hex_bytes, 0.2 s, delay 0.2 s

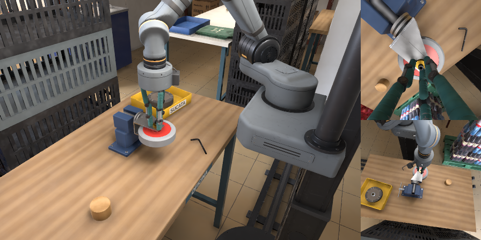R -66 488 718, 0 100 0, 54 0 84, 23. Base. Camera 649, 1 55 83, 100 -2 0

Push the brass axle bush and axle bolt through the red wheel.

7FE8027EB800800800B30800800800
